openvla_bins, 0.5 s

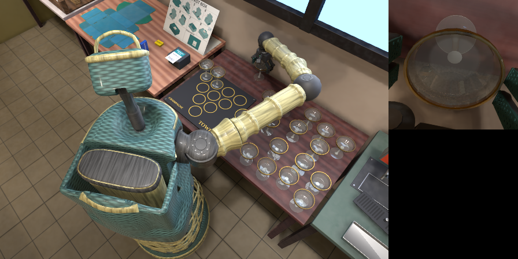R 437 -407 1626, 15 42 89, -64 -65 41, 112. Base. Camera 1279, -3 -53 -85

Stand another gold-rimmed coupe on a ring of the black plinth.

128 128 128 127 129 128 183 128 128 128
